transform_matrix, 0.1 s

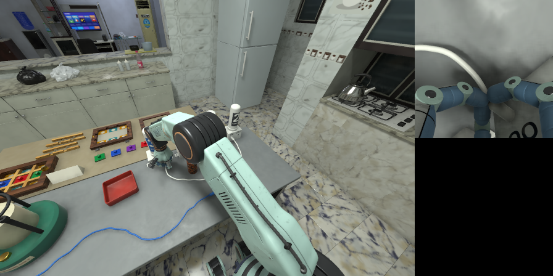R 566 184 31, 0 -1 -100, 97 23 0, 0, tips 0 -3 132, 12 6 131, -8 2 131. Base. Camera 47 176 678, 66 -31 -68, -42 -91 0
matrix: -0.228 0.974 -0.002 0.566 0.974 0.228 -0.008 0.184 -0.008 -0.003 -1.000 0.031; gripper: 0.000; thumb: 0.000 -0.003 0.132; index: 0.012 0.006 0.131; middle: -0.008 0.002 0.131
base: 0.000 0.000 0.000

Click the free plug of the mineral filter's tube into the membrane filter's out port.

matrix: -0.218 0.976 -0.003 0.560 0.976 0.218 -0.006 0.182 -0.005 -0.004 -1.000 0.031; gripper: 0.021; thumb: 0.000 0.021 0.110; index: -0.015 -0.009 0.103; middle: 0.016 -0.009 0.104
